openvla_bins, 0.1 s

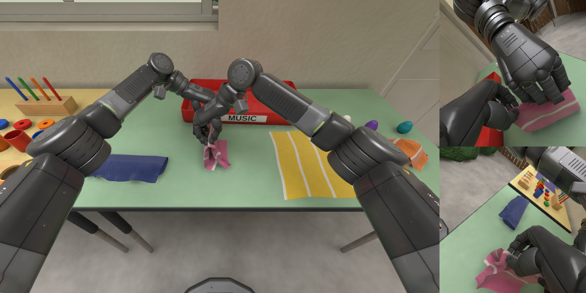R -32 -18 556, 6 71 70, -100 4 4, 0, tips 16 42 122, 21 57 125, 4 57 124, -13 54 122, -28 56 109. L -33 -90 622, 21 70 68, -98 14 16, 0, tips 16 -42 122, 21 -58 125, 4 -57 124, -13 -54 121, -27 -56 109. Base. Head 0 40. Camera 511, 0 -68 -74

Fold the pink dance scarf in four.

122 132 132 128 130 126 0 128 128 128 128 128 128 128 128 128 128 128 128 128 128 128 122 132 132 129 129 127 0 128 128 128 128 128 128 128 128 128 128 128 128 128 128 128 128 128 128 128 128
